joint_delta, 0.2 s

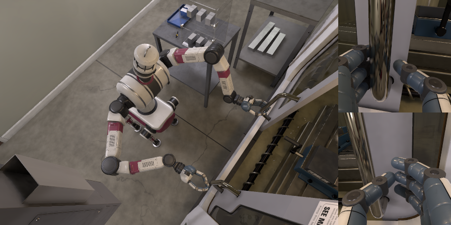R joints 114 56 90 106 3 46 -2, 841 -274 993, 99 6 -10, 6 -100 0, 0, tips 0 -8 145, 23 5 146, 0 7 147, -23 5 146. L joints 147 17 9 94 -3 61 76, 875 321 914, 99 12 -3, 12 -99 0, 16, tips 0 7 145, 23 -28 148, 0 -27 148, -23 -25 147. Torso joints 70. Camera 840 -355 2054, -36 25 -90, 77 63 -13

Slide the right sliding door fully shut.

R502483498467501484501500t500516492i500492496m500490496r500492496 L499478517509525512485484t500477484i500520494m500520493r500519494
